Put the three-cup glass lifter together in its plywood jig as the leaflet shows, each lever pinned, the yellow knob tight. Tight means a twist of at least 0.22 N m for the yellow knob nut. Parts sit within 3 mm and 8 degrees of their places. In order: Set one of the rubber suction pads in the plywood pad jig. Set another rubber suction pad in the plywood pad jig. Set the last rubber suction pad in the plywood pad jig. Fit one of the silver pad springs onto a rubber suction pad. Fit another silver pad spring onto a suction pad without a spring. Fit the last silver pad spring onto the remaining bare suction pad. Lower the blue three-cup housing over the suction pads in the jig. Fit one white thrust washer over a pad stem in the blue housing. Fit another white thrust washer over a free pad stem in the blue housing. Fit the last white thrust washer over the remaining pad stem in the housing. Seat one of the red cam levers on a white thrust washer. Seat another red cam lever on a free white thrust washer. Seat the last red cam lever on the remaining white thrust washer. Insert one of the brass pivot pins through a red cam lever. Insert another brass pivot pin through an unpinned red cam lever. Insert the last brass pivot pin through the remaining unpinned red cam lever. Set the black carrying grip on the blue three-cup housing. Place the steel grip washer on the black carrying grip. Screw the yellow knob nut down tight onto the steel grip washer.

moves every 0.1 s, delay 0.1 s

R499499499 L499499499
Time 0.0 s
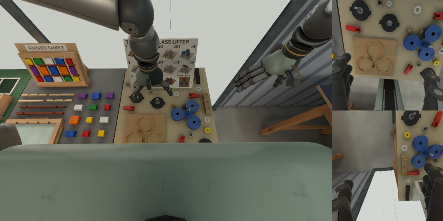C564 R586597325500600499400500499126t500425645i523574647m500574647r477574647e620493266 L482609323500600500600500500126t500576645i523426647m500426647r477426647e415506314

Li500498499r500498499
Li500490495r500490495
Li500486493r500486493
Li500480489r500480489
Li500485491r500485491
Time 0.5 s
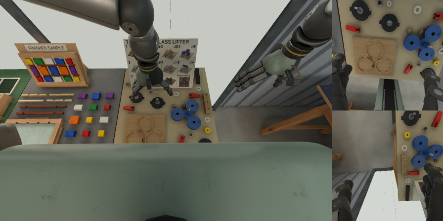C564 R586597325500600499400500499126t500425645i523574647m500574647r477574647e620493266 L482608323499600499600501500126t500576645i523415641m500426647r477415641e415506314

Li500487491r500487491
Li500491493r500491493
hold
hold
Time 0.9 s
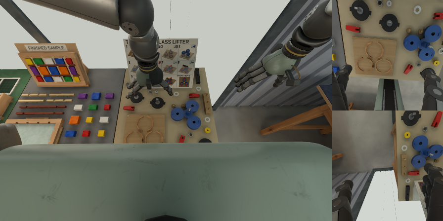C564 R586597325500600499400500499126t500425645i523574647m500574647r477574647e620493266 L482608323499600500600501500126t500576645i523399630m500426647r477399630e415506314

Ri500503499r500503499
Ri500511495r500511495
Ri500517491r500517491
Ri500521487r500521487
Ri500516489r500516489
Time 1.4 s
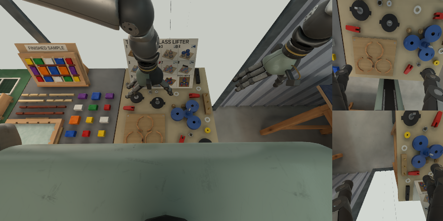C564 R586597325500600499400500499126t500425645i523586641m500574647r477586641e620493266 L482608323499600500600501500126t500576645i523399630m500426647r477399630e415506314

Ri500511492r500511492
Ri500507495r500507495
hold
Ri500502498r500502498
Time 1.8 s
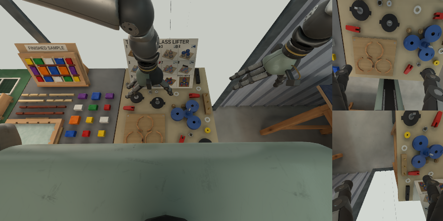C564 R586597325500600499400500499126t500424645i523601630m500574647r477601630e620493266 L482608323499600500600501500126t500576645i523399630m500426647r477399630e415506314

Rt500504500m500496500 L499497498t500496500m500504500
Rt500507500m500493500 L499493499t500493500m500508500
Rt500510500m500490500 L499499503500493500500t500490500m500510500
Rt500511500m500490500 L498512508500484501500t500490500m500510500
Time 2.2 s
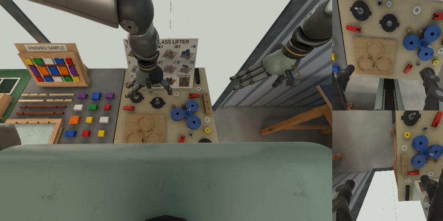C564 R586597325500600499400500499124t500428645i523599632m500569647r477599632e620493266 L482607323499600500600501500124t500572645i523399630m500430647r477399630e415506314

Rt500509500m500490500 L498524513500476501500t500491500m500510500
Rt500508499m500490499 L499529517500472501500t500492500m500510500
Rt500506499m500489499 L498531519499470502500t500494500m500511500
Rt500506500m500489500 L498531518499469502500t500494499m500511500
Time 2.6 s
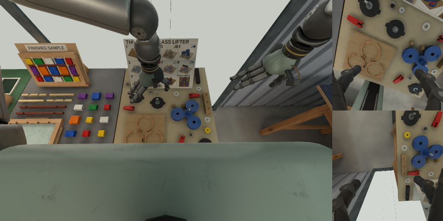C564 R586597325500600499400500499097t500440645i523598633m500555647r477598633e620493266 L482618330498600498593503538097t500560646i523399630m500445647r477398630e417513318

Rt500507500m500489498 L499531517500469501500t500494499m500511500
Rt500508500m500489494 L499532517500469501500t500493499m500511500e509526509
Rt500509500m500489489 L498531518500470501500t500492500m500512500e508524507
Rt500509499m500490487 L498531518499470501500t500491500m500512500
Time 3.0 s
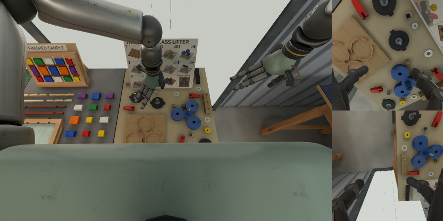C564 R586597325500600499400500499078t500446645i523598633m500542644r477598633e620493266 L482630337497600496569505572080t500554645i523399630m500456647r477398630e421524322

Rt500509495m500496493 L499531517499470501500t500491500m500512500
Rt500509492m500496494 L498531518499469501500t500491500m500512500
Rt500509489m500497497 L498530516499473500500t500491500m500512500
Rt500509487m500498498 L498529512500479500500t500491500m500507500
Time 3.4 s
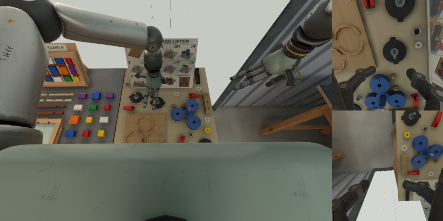C564 R586597325500600499400500499058t500457642i523598633m500533633r477598633e620493265 L482644345498600492529508595057t500545645i523398630m500470647r477398630e424536324

Rt500503494 L499525507500486500500t500490500m500506500
Rt500502496 L499520502t500489500m500504500
R499499498t500501498 L499513500501499500500t500488500
Rt500503498 Lt500488500
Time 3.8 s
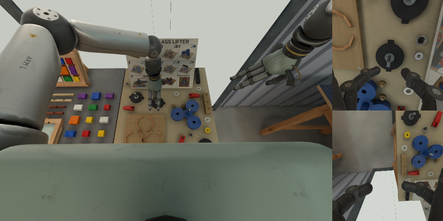C564 R586597325500600499400500499048t500465630i523598633m500531631r477598633e620493265 L482656349499600491507509599035t500533645i523398630m500480647r477398630e426546325

Rt500502502i500504497m500494498r500504497 L499500499t500496499i500499499m500506498r500499499
Rt500499501i500505496m500499500r500505496 Lt500488496i500501501m500520492r500501501
Rt500500501m500498500 Lt500497500i500499499m500499500r500499499
Rt500501499i500502498m500503501r500502498 Lt500498500m500498501
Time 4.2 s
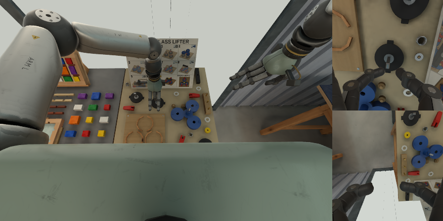C564 R586597325500600499400500499044t500467630i523601630m500528630r477601630e620493265 L482657349499600492507508599013t500522644i523399631m500491643r477399631e426547325

Lt500500502m500490504
R498498497 L499498498t500499501i500498498r500498498
Ri500502498r500502498
Ri500503497r500503497 Lm500498500
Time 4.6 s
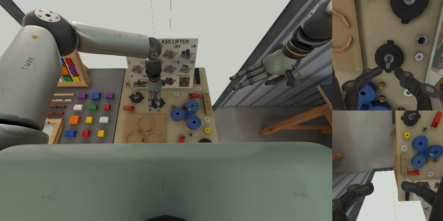C564 R585597324500600499400500499045t500468629i523600631m500530630r477600631e620493265 L482656349499600492508508599021t500521645i523399631m500482647r477399631e426547325

hold
hold
L499507498500498500500
L500515497500497499500
L500518497500498499500
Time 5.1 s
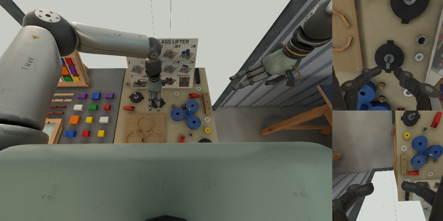C564 R585597325500600499400500499045t500468629i523601631m500530630r477601631e620493265 L482658349499600492506508599022t500521645i523399631m500481647r477399631e426548325

L500518498500498500500
L500515499
L499512499t500498500i500498498m500502500r500498498
L498506499t500495500m500505500
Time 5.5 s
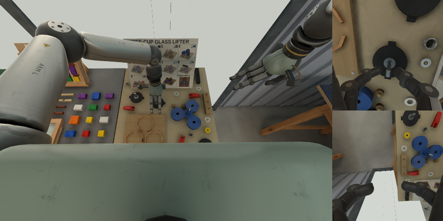C564 R585597324500600499400500499045t500468629i523601631m500530630r477601631e621493265 L483665348500600491504509600022t500521645i523399631m500481647r477399631e428553325

Lt500495500
L499499499t500495500m500505500
Lt500495500m500505500
Lt500495500m500505500
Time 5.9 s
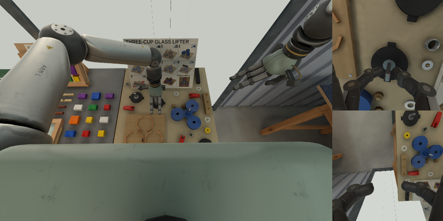C564 R585597324500600499400500499045t500468629i523601631m500530630r477601631e620493265 L482667349500600491503509600013t500516645i523400631m500486647r477400631e428554325

Lt500495500m500505500
Lt500499500m500505500
Lt500498499m500502499
Lt500495498i500499499m500507497r500499499
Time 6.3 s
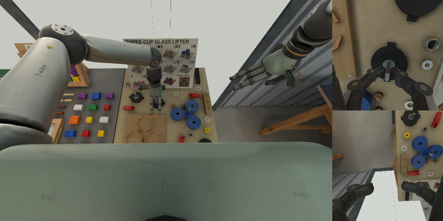C564 R585597324500600499400500499045t500468629i523601631m500530630r477601631e620493265 L482667349500600491504509600005t500513645i523400631m500490647r477400631e428554325

Lt500491496i500502501m500512494r500502502
Lt500489495i500505504m500514493r500505504
L499498499i500506505r500507505
L499493498t500490496i500505503m500514494r500507505
L497487498500501500500i500503502r500507505
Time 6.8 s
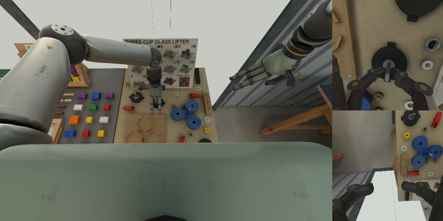C564 R585597324500600499400500499045t500468629i523601631m500530630r477601631e620493265 L482667348500600491504509600003t500512645i523406636m500491646r477404635e428554325

L489483495500506500500i500502502r500507504
L480478492500511500500i500506503r500506504e482479498
L471473489500515500500i500504502r500505503e475473496
L466469486500519500500i500501500r500505502e470470494
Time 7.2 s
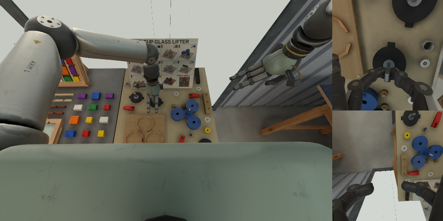C564 R585597324500600499400499499045t500468629i523601631m500530630r477601631e620493265 L478661347499600492512509599002t500511645i523411640m500491646r477413641e422548324

L466469485500520500500r500502501e468472491
L468470487500518500500r500502501e473474490
L476478490499513500500r500504502
L483485493499509500500r500503501
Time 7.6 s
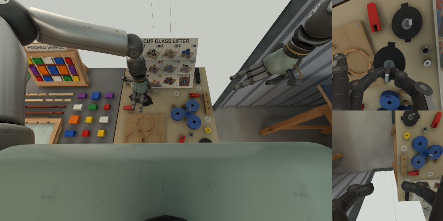C564 R585596324500600499400500499045t500468629i523601631m500530630r477601631e621493265 L464647341497600493539508592002t500511644i523417644m500491646r477417643e409535321

L491494496
L497497499500501500500r500502501
hold
hold
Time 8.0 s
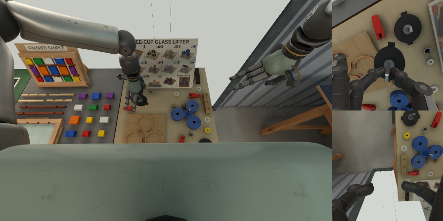C564 R585597325500600499400500499045t500468629i523601631m500530630r477601631e621493265 L459644340497600492547508588002t500511644i523417644m500491646r477420644e405532319

B499500499
B494504490
B484511474
B474520457
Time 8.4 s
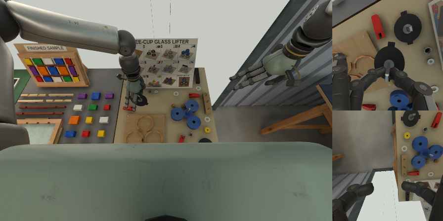C564 R585597324500600499400500499045t500468629i523601631m500531630r477601631e621493263 L459644340496600492547509588001t500511644i523417644m500492646r477422645e405532318

B466525445
B462529438
B462528440
B465526443
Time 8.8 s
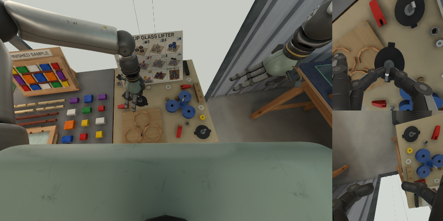C564 R585597324499600500400499499045t500468629i523601631m500531630r477601631e620493265 L459644339496600492547508588001t500511644i523417644m500492646r477422645e404532319

B473520455
B483513471
B493505487
B495504487
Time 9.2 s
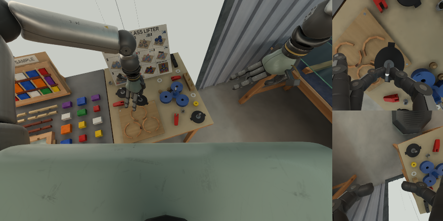C564 R586597326500600500400500499045t500468629i523601631m500531630r477601631e621493268 L460644341497600493547508588001t500511644i523417644m500492646r477422645e406533321

B490510473
B482517456
B477522444
B474525438
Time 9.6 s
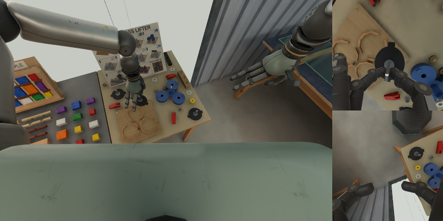C565 R585598323499600498400499499045t500468629i523601631m500531630r477601631e620493262 L459645338496600492547509588001t500511644i523417644m500492646r477422645e404532316

B474525438
B478521445
B483516457
B490510473
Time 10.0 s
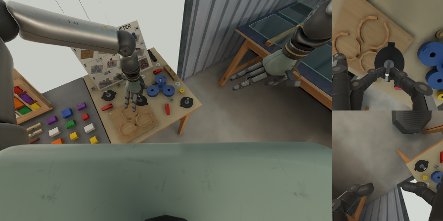C564 R585596325500600500400500499045t500468629i523601631m500531630r477601631e621493264 L459643340497600493547508588001t500511644i523417644m500492646r477422645e406533321

hold
hold
hold
hold
